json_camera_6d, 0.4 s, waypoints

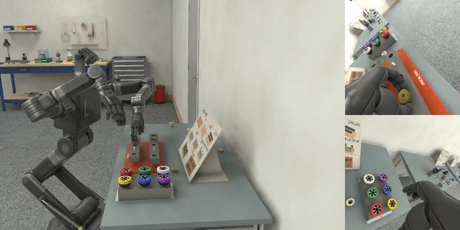R -254 21 1400, 0 96 27, 72 18 -67, 96, tips 15 -12 123, 21 106 124, 4 106 125, -13 107 122, -28 104 102. L -219 135 1843, 1 96 26, -2 -26 96, 33, tips 17 -22 125, 24 -70 125, 6 -70 125, -10 -42 57, -22 -42 52. Base. Camera 706, -1 -97 -26
{"right": {"position": [-0.254, 0.021, 1.400], "rotation": [0.698, -0.194, 0.689, 0.716, 0.184, -0.673], "gripper": 0.096, "thumb": [0.015, -0.012, 0.123], "index": [0.021, 0.106, 0.124], "middle": [0.004, 0.106, 0.125], "ring": [-0.013, 0.107, 0.122], "little": [-0.028, 0.104, 0.102]}, "left": {"position": [-0.219, 0.135, 1.843], "rotation": [-1.000, 0.012, -0.017, -0.020, -0.263, 0.965], "gripper": 0.033, "thumb": [0.017, -0.022, 0.125], "index": [0.024, -0.070, 0.125], "middle": [0.006, -0.070, 0.125], "ring": [-0.010, -0.042, 0.057], "little": [-0.022, -0.042, 0.052]}, "base": [0.000, 0.000, 0.000]}

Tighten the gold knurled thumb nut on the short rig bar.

{"right": {"position": [-0.254, 0.021, 1.400], "rotation": [0.698, -0.193, 0.690, 0.716, 0.182, -0.673], "gripper": 0.096, "thumb": [0.015, -0.012, 0.123], "index": [0.021, 0.106, 0.124], "middle": [0.004, 0.106, 0.125], "ring": [-0.013, 0.107, 0.122], "little": [-0.028, 0.104, 0.102]}, "left": {"position": [-0.219, 0.134, 1.842], "rotation": [-0.771, 0.166, -0.615, -0.637, -0.199, 0.745], "gripper": 0.033, "thumb": [0.016, -0.023, 0.124], "index": [0.024, -0.070, 0.125], "middle": [0.006, -0.070, 0.125], "ring": [-0.010, -0.039, 0.064], "little": [-0.021, -0.039, 0.058]}, "base": [0.000, 0.000, 0.000]}
